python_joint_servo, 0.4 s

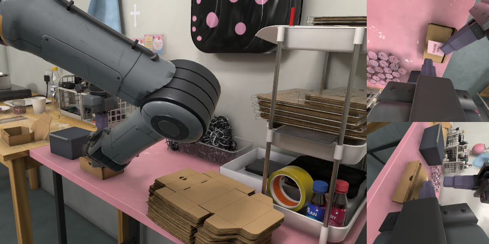R joints 55 48 -110 115 18 -13 -38, 412 -4 76, 47 80 -38, 19 33 92, 0. L joints 99 12 -117 96 -64 6 85, 457 37 115, 0 0 -100, -100 -1 0, 0. Torso joints 464. Base. Camera -92 -762 415, 74 62 -27, 65 -76 3
right.servo_j([0.958, 0.834, -1.923, 1.999, 0.310, -0.219, -0.659])
right.gripper.move(0.000)
left.servo_j([1.736, 0.202, -2.037, 1.681, -1.121, 0.112, 1.477])
left.gripper.move(0.000)
torso.move(0.464)
base.move(0.000, 0.000, 0.000)

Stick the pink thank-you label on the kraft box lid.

right.servo_j([0.943, 0.828, -1.923, 1.985, 0.326, -0.215, -0.667])
left.servo_j([1.734, 0.203, -2.038, 1.682, -1.120, 0.110, 1.477])
